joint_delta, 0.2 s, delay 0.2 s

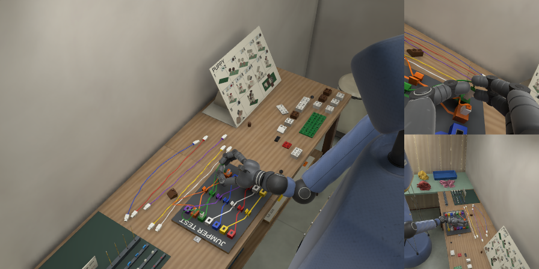R joints 35 55 -98 108 60 -33 111, 723 -309 74, 96 6 -26, 18 -87 46, 3, tips 0 -14 158, 15 9 159, -15 14 161. Torso joints 845. Base. Camera -80 654 1445, 49 -52 -69, -73 -68 -1

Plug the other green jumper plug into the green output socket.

R488497497466520578531497t500518488i500488493m500481490 B500500500
